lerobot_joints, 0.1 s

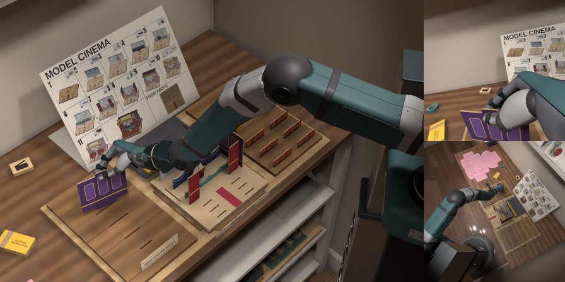R joints 97 69 80 -32 63, 7 -751 159, 46 -65 -60, -79 -61 5, 0, tips 16 38 124, 22 52 126, 4 53 125. Torso joints 782. Base. Camera 967 -263 1380, -67 -15 -73, -22 98 0
{"j1.pos": 96.8, "j2.pos": 69.0, "j3.pos": 80.0, "j4.pos": -32.1, "j5.pos": 63.3, "grip.pos": 0, "thumb_x.pos": 15.7, "thumb_y.pos": 38.2, "thumb_z.pos": 124.3, "index_x.pos": 21.5, "index_y.pos": 51.5, "index_z.pos": 125.5, "middle_x.pos": 4.2, "middle_y.pos": 52.5, "middle_z.pos": 124.9, "t1.pos": 782.0, "forward.pos": 0.0, "left.pos": 0.0, "turn_left.pos": 0.0}

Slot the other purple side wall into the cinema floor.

{"j1.pos": 98.0, "j2.pos": 65.7, "j3.pos": 84.1, "j4.pos": -32.8, "j5.pos": 63.4, "grip.pos": 0, "thumb_x.pos": 16.5, "thumb_y.pos": 48.0, "thumb_z.pos": 121.1, "index_x.pos": 20.6, "index_y.pos": 46.1, "index_z.pos": 123.2, "middle_x.pos": 4.2, "middle_y.pos": 49.8, "middle_z.pos": 124.0, "t1.pos": 782.0, "forward.pos": 0.0, "left.pos": 0.0, "turn_left.pos": 0.0}
